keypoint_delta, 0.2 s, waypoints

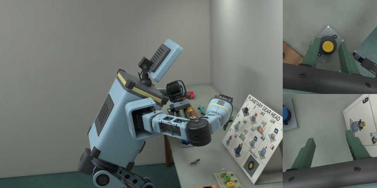R 361 712 1619, -5 87 48, 100 3 4, 59. L 197 706 1735, 23 90 -37, -85 0 -53, 36. Base. Camera 1645, -2 29 96, 100 8 0

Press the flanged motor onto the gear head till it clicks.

R500500500499500499499499501 L500462500500500499500501500 B500500500
